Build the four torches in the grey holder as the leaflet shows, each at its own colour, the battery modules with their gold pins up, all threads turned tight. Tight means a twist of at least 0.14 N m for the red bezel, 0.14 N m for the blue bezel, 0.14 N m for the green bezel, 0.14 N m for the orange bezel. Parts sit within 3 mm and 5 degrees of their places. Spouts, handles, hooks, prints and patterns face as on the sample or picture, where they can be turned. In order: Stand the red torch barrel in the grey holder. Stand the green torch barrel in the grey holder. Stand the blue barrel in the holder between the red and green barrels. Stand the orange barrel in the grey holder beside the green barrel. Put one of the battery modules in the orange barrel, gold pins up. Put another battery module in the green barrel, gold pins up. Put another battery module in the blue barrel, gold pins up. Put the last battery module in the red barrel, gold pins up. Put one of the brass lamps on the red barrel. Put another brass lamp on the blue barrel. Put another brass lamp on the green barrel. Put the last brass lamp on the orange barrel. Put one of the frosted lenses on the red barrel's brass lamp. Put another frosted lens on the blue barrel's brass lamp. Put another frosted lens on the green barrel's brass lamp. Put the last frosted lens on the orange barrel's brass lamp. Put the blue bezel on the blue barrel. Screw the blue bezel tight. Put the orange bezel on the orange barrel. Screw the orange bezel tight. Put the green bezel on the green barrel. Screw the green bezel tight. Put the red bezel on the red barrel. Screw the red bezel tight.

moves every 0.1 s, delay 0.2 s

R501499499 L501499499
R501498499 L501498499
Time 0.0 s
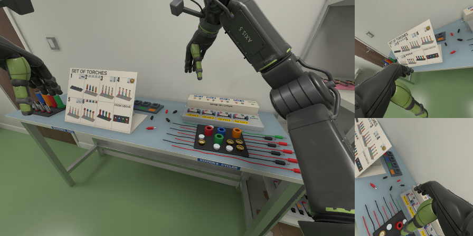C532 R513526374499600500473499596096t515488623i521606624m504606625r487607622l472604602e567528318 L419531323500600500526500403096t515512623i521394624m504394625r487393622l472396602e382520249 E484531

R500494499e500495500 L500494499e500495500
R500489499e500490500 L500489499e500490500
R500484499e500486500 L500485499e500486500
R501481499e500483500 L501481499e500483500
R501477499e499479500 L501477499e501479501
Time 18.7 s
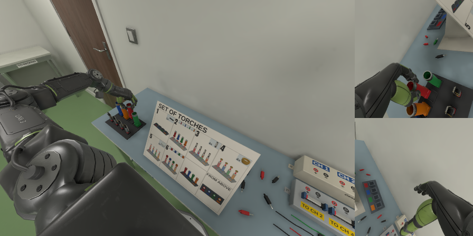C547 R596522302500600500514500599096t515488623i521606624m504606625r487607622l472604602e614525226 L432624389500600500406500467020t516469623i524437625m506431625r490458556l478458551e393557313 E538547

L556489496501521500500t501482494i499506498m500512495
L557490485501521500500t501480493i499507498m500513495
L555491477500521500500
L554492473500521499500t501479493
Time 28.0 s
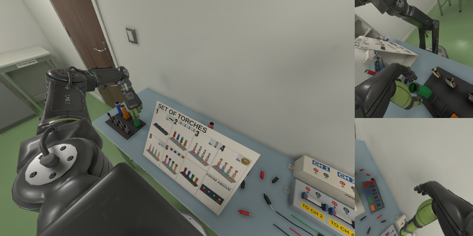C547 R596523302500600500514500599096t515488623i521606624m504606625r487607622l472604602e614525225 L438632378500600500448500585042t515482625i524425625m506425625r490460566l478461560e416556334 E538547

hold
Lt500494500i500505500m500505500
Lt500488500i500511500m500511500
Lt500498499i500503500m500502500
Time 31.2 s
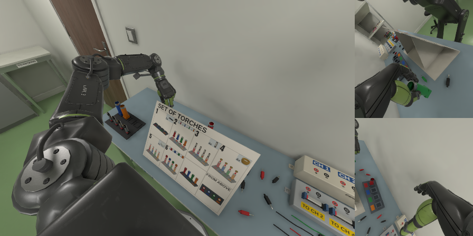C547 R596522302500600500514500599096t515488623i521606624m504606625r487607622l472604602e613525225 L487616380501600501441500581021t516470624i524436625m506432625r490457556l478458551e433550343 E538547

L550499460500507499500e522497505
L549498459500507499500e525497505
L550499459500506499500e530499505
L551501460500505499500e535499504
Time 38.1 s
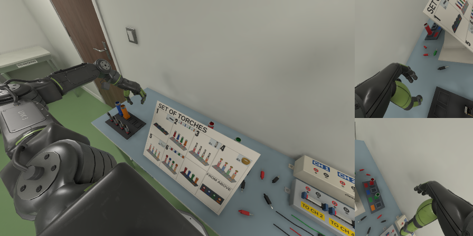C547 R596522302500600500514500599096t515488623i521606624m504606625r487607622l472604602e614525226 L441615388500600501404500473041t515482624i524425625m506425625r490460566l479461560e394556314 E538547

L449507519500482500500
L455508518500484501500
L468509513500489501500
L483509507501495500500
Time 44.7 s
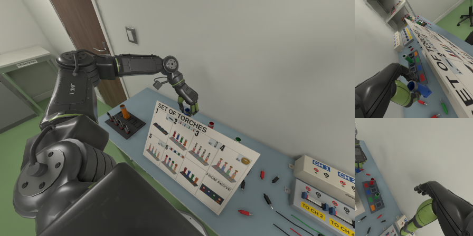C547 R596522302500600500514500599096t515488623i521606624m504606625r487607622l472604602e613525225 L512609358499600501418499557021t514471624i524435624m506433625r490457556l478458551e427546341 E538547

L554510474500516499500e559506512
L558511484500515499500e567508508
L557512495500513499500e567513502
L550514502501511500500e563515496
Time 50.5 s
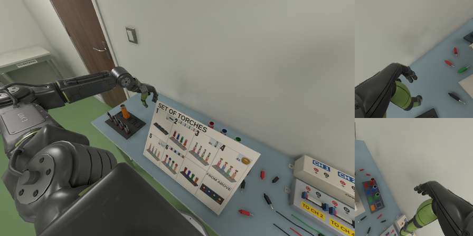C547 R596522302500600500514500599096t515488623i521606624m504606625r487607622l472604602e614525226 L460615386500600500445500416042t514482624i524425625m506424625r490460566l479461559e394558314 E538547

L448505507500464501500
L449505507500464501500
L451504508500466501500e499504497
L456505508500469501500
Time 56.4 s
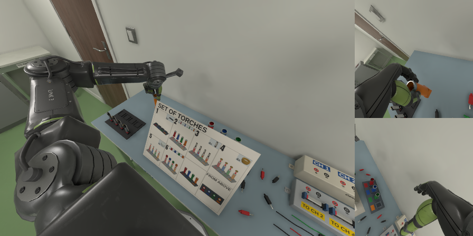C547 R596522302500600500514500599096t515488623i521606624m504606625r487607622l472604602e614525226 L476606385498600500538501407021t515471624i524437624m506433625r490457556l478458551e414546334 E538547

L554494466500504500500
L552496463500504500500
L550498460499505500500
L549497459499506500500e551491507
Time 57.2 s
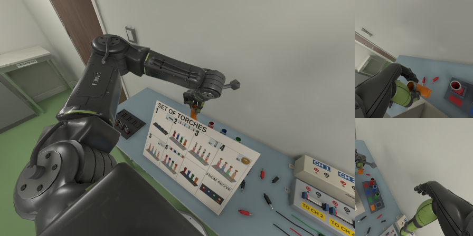C547 R596522302500600500514500599096t515488623i521606624m504606625r487607622l472604602e613525226 L521601355497600500525501403021t515470624i524436625m507433625r490457556l478458551e456537345 E538547

L547490458500508499500e553485485
L548493459500507500500e554484480
L549497462500505500500e554496478
L552503466e555506475
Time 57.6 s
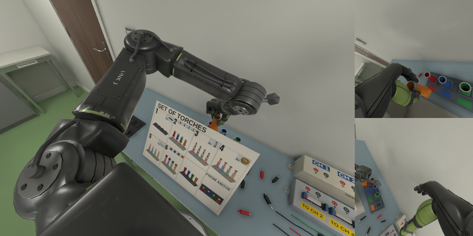C547 R596522302500600500514500599096t515488623i521606624m504606625r487607622l472604602e613525226 L542598336498600500513501401021t515470624i524436625m507433625r490457556l478458551e479533342 E538547

L552514474499498500500e554515472
L551524483500493500500e551530471
L544534492500490500500e543548474
L535543500500488500500e533558476
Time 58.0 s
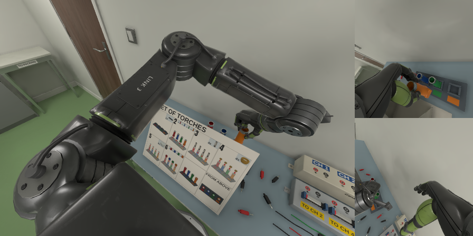C547 R596522302500600500514500599096t515488623i521606624m504606625r487607622l472604602e613525226 L565600322497600500511500401021t515470624i524436625m507433625r490457556l478458551e503534330 E538547

L521541504501490499500e521551480
L508532503501494499500e509539488
L500519503e502525495
L497508502e500510499
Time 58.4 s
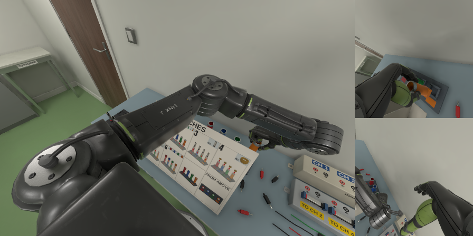C547 R596522302500600500514500599096t515488623i521606624m504606625r487607622l472604602e612525226 L581617320496600499526500403021t515470624i524436625m507433625r490457556l478458551e517556319 E538547

L498500501e501502499
Le501501499
hold
Lt502480493i499507498m499514494
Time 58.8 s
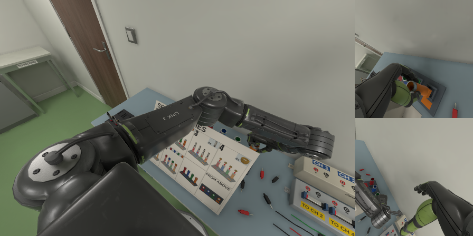C547 R596522302500600500514500599096t515488623i521606624m504606625r487607622l472604602e613525226 L582622321496600500528501404021t515470624i524436625m507433625r490457556l478458551e518562318 E538547

L500499501500499500500
L501502503500497501500
L502505503
L500506502
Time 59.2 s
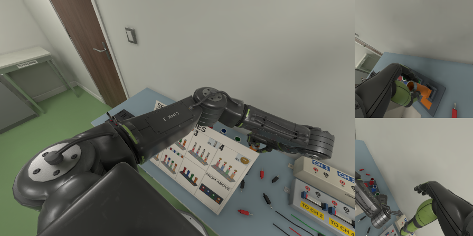C547 R596522302500600500514500599096t515488623i521606624m504606625r487607622l472604602e612525226 L582622321496600500529501404020t515470623i524436625m506433625r490457556l478458551e518561318 E538547

L499507500
L498507500
L498506500e501511497
L498507500e501511497
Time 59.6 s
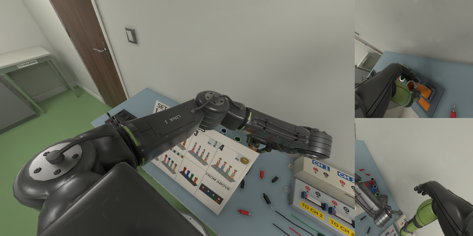C547 R596522302500600500514500599096t515488623i521606624m504606625r487607622l472604602e612525226 L583626322495600500530501405020t516470623i524436625m506433625r490457556l478458551e519563316 E538547

L498507500500499500500e501510496
L499505499
L499503499
L498501500
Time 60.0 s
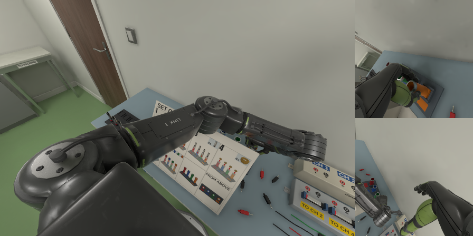C547 R596522302500600500514500599096t515488623i521606624m504606625r487607622l472604602e613525226 L583629322495600500531501405020t516470623i524436625m506433625r490457556l478458551e519568315 E538547

hold
hold
hold
hold
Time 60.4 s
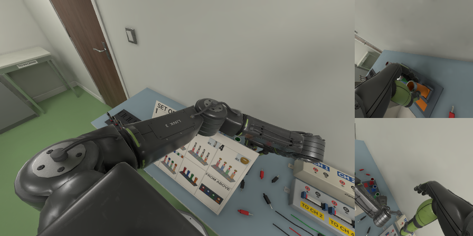C547 R596522302500600500514500599096t515488623i521606624m504606625r487607622l472604602e613525226 L583631322495600500531501405020t516470623i524436625m506433625r490457556l478458551e519569315 E538547

Lt500480493
L497499501
hold
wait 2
Lt500489497i499504499m500508497
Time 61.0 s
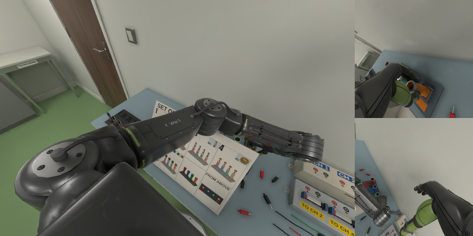C547 R596522302500600500514500599096t515488623i521606624m504606625r487607622l472604602e613525226 L583631322495600500531501405020t515470623i524436625m506433625r490457556l478458551e519569315 E538547

Lt500499500i500501500m500501500
Lt500502500i500498500m500498500
L498497500t500503500i500496500m500496500
L498488500t500503500i500495500m500496500
L498478499i500497500m500498500
L498475499
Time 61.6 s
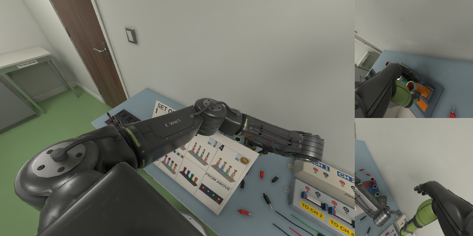C547 R596522302500600500514500599096t515488623i521606624m504606625r487607622l472604602e613525226 L583630322495600500531501405026t515473624i524434625m506431625r490457556l478458551e519569315 E538547

L499478500
L499487500t500502500i500499500r500500503l500501501
L498495500i500498500r500500504l501502505
L498498500i500498501r500501504l500502504
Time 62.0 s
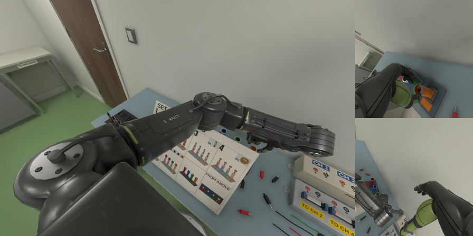C547 R596522302500600500514500599096t515488623i521606624m504606625r487607622l472604602e613525226 L583621322495600500531501405030t515475624i524431625m506429625r490457556l478458551e519564317 E538547

Lr500502506l501502504
Lt501501500i500499500r500500502l500500502
Lt500505501i499495501m500504498r500500501
Lt500515502i497483502m499517487
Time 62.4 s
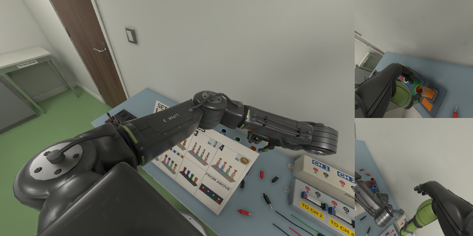C547 R596522302500600500514500599096t515488623i521606624m504606625r487607622l472604602e613525226 L583620322495600500531501405033t515477624i524429626m506429625r490458561l478461555e519564317 E538547

Lt500525501i496473500m500526468r500501501l500500501
Lt501528498i495474497m501521459r500500502l500500502
Lt500520497i494483496m501508470r500500502
Lm500500484r500500502l501500502
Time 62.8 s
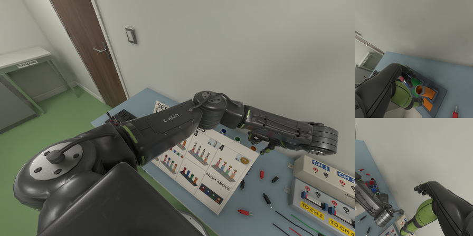C547 R596522302500600500514500599096t515488623i521606624m504606625r487607622l472604602e613525226 L583620322495600500531501405048t515492626i521411627m505448609r490458563l478460557e519564317 E538547

Lt500504499m500500492r500501501
Lr500501501
hold
Lr500501501
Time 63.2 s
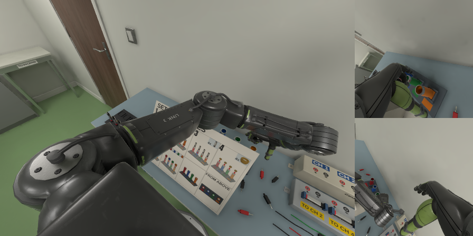C547 R596522302500600500514500599096t515488623i521606624m504606625r487607622l472604602e613525226 L583620322495600500531501405072t515512623i515394623m506456576r490459565l479461559e519564317 E538547

hold
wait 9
L495497503500507500500t500495501i500508502
L489494508500514499500t500488502i500518502
L480489517500522499500t500486501i500517501e469486534
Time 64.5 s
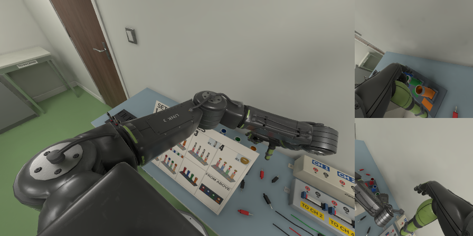C547 R596522302500600500514500599096t515488623i521606624m504606625r487607622l472604602e612525226 L582620322495600500530501405072t515512623i515394624m506456574r490460566l479461559e519564317 E538547

L470485523500527499500t500487500i500512500
L458482527500524499500t500490500i500512500
L451482529499516499500t500488500i500512500
L448483528499506500500t500488500i500512500e442487528
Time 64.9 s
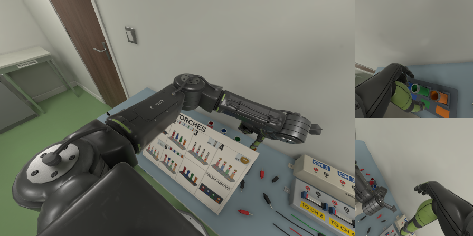C547 R595522302500600500514500599096t515488623i521606624m504606625r487607622l472604602e612524226 L572615331497600502496502400045t515496624i515415625m506456574r490460566l479461559e505558331 E538547

L447484527500498500500t500490500i500512500e447488520
L446485527500493500500t500491500i500505500e449491514
L446486526500491500500t500491500i500505500e449493510
L445485526500490501500t500498499i500505499e450493506
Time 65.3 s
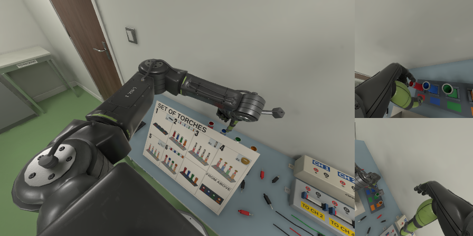C547 R596522302500600500514500599096t515488623i521606624m504606625r487607622l472604602e613525226 L550608343498600501490501401024t515482625i515430626m506456574r490460566l479461559e480553344 E538547

L445483527500488501500t501486496i502519495m500500498r500500498l500500499e452492502
L446483526500488500500t500496499i500504499m501500500r500500499l500501500
L447483526500489500500t501484496i502511496m500500498r500500498l500500499
L448482526500490500500t499503502i498491503m500500501r500500501l500500501
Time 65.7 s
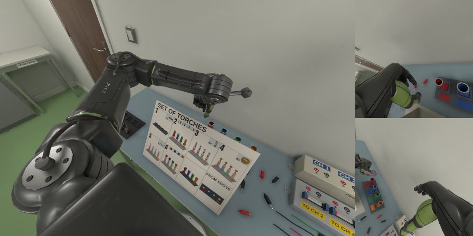C547 R596521302500600500514500599096t515488623i521606624m504606625r487607622l472604602e613524226 L526601355498600501506501400006t516471623i517443623m506456573r490460565l479461559e457549347 E538547

L448482526500490500500t500498500i500501500m499500500r500499500l501500500e455495489
L447482526500491501500t499507502i498491502m500500502r500500501l500500501e456494486
L447483525500491501500i499494501m500500501
L445487524500490500500
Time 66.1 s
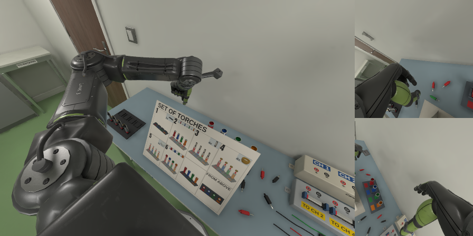C547 R596522302500600500514500599096t515488623i521606624m504606625r487607622l472604602e613525226 L503594368498600500521501402004t515468623i516441624m506456573r490460565l479461559e435548344 E538547

L444492521500490500500
L443503515500488500500
L444514508501486500500
L447526499501485500500
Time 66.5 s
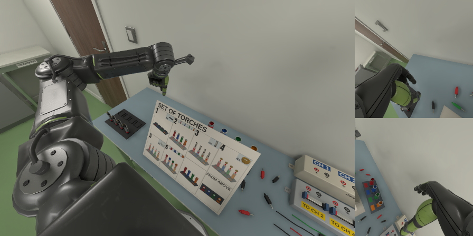C547 R596521302500600500514500599096t515488623i521606624m504606625r487607622l472604602e613524226 L479590378498600499536500407012t515472624i515434625m506456574r490460566l478461560e417548335 E538547

L452533491500484500500
L454535484500484500500
L454535480501485500500
L453533477501485500500
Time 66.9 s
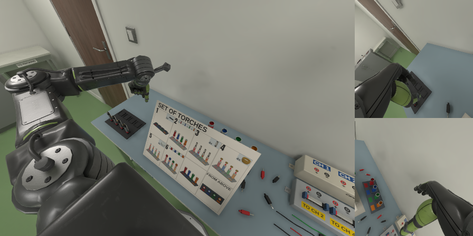C547 R596521302500600500514500599096t515488623i521606624m504606625r487607622l472604602e613524226 L456602378499600499557500418012t515472624i515434625m506456574r490460566l478461560e403552325 E538547

L453531476500486500500
L456531477500488500500
Re500499501 L462530480500490500500e486500476
L476526486500493500500
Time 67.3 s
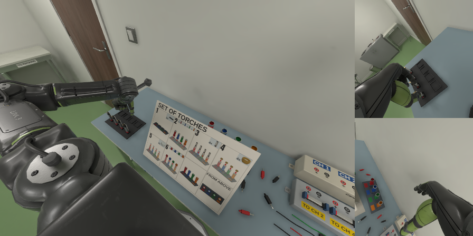C547 R596521302500600500514500599096t515488623i521606624m504606625r487607622l472604602e614524226 L436618368500600500573500432012t515472624i515434625m506456574r490460566l478461560e392553312 E538547

L489520493
L496511497
hold
hold
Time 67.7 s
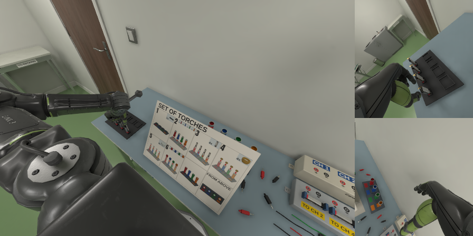C547 R596522303500600500514500599096t515488623i521606624m504606625r487607622l472604602e614525226 L426629364500600499579500438012t515472624i515434625m506456574r490460566l478461560e388554305 E538547

hold
hold
hold
L502498498
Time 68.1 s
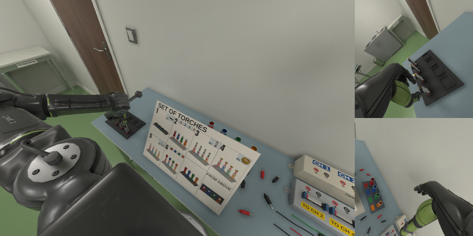C547 R596522302500600500514500599096t515488623i521606624m504606625r487607622l472604602e614525226 L426629364500600499578500438012t515472624i515434625m506456574r490460566l478461560e388553305 E538547

hold
hold
hold
L502508500501499500500
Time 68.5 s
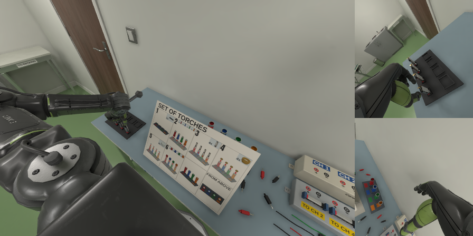C547 R596522303500600500514500599096t515488623i521606624m504606625r487607622l472604602e614525226 L427629364500600499579500438012t515472624i515434625m506456574r490460566l478461560e388553306 E538547

L503517501
L502519501
L501515500500500500500
L500507498
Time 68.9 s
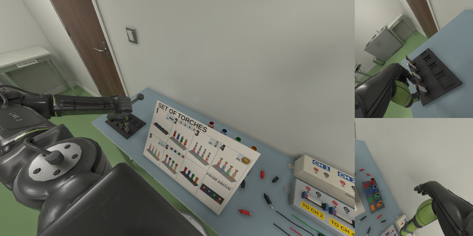C547 R596522303500600500514500599096t515488623i521606624m504606625r487607622l472604602e614525226 L428634364500600500579500439012t515472624i515434625m506456574r490460566l478461560e390554308 E538547

L500501498
hold
hold
Lt500496500i500504500
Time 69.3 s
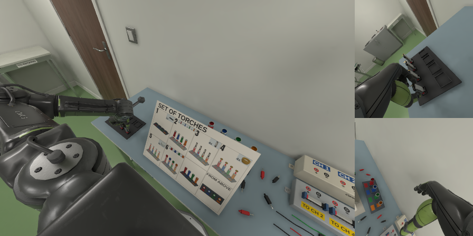C547 R596522302500600500514500599096t515488623i521606624m504606625r487607622l472604602e614525226 L428638364500600500579500439012t515472624i515434625m506456574r490460566l478461560e391554310 E538547

hold
Lt500496500i500505500
Lt500497500i500505500
Lt500497500i500503500
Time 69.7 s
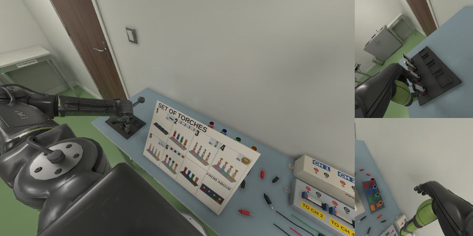C547 R596522302500600500514500599096t515488623i521606624m504606625r487607622l472604602e614525226 L427638364500600500579500439007t515469624i515438625m506456574r490460566l478461560e391554310 E538547

Lt501496499i501505498m500500499
Lt501490497i502510496m500500497r500500497l501500497
L500498499t502485495i503515494
L500494499i502514495m500500497r500500497
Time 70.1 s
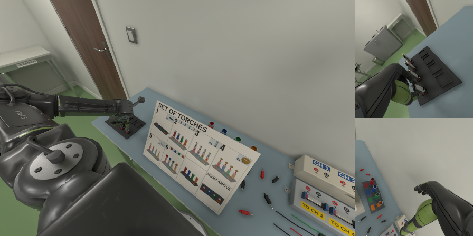C547 R596522302500600500514500599096t515488623i521606624m504606625r487607622l472604602e614525226 L428637364500600500579500439005t515468624i516440625m506456574r490460566l478461560e391554310 E538547

L500489499m500500497r500500497l501500498
L501484498m500500497r500500497l501500498
L501482498m500500497r500500497l500500498
L500488499m500500497r500500497l500500498
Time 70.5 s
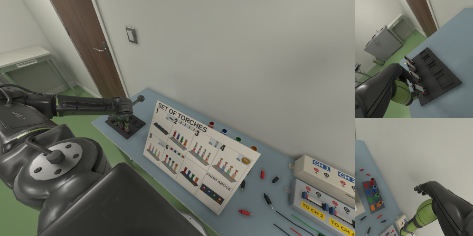C547 R596522302500600500514500599096t515488623i521606624m504606625r487607622l472604602e614525226 L428635364500600500579500439004t515467624i516440625m506456570r490460562l479461556e391554309 E538547

hold
Lm500500497r499499498l500499498
hold
L501497499m500500497
L503488499500502500500m500499498r500499499l500499499
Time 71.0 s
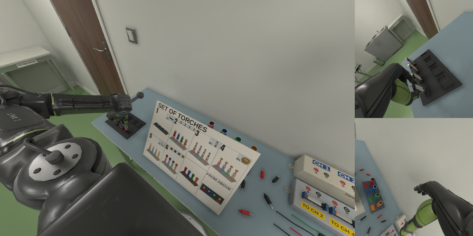C547 R596522303500600500514500599096t515488623i521606624m504606625r487607622l472604602e614525226 L428631364500600500579500439004t515467624i516440625m507456566r490460558l479460553e390553308 E538547

L508478501500505500500
L519469505500511500500
L532463510500518500500r500499499l500499499
L541463513500523500500
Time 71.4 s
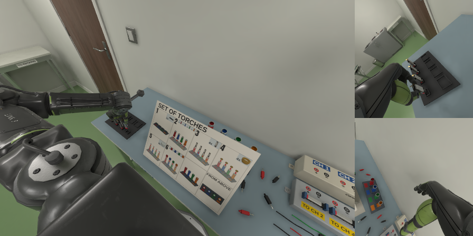C547 R596522302500600500514500599096t515488623i521606624m504606625r487607622l472604602e614525226 L429626365500600500577500436004t515467624i516440625m507455563r490459557l478459552e389553307 E538547

L545464515500527500500
L547465516500529500500
L547465515500530500500
L547465514500532500500
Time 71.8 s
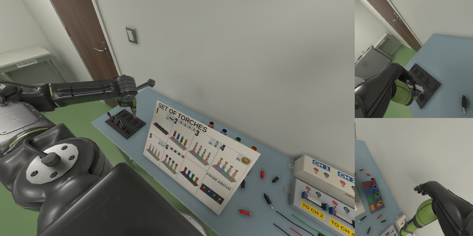C547 R596522303500600500514500599096t515488623i521606624m504606625r487607622l472604602e614525226 L446611371500600500551500414004t515467624i516440625m507455563r490458556l478458551e392553312 E538547

L547465513500532500500
L548467508500533499500
L548472501500534499500
L550480490500535500500
